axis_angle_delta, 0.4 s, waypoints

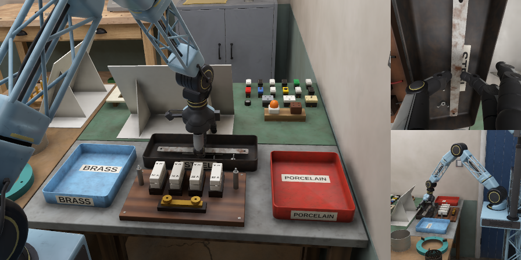R 742 -222 14, 18 1 -98, 98 6 18, 18, tips 0 -21 175, 30 98 175, 0 20 178, -30 98 175. Camera -278 -450 686, 84 20 -50, 20 -98 -6

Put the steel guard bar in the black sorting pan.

position: -0.1 0.0 0.3; gripper: 2.3; thumb: 0.0 -0.4 0.0; index: 0.0 0.6 -0.3; middle: 0.0 0.3 -0.1; ring: 0.0 0.6 -0.3
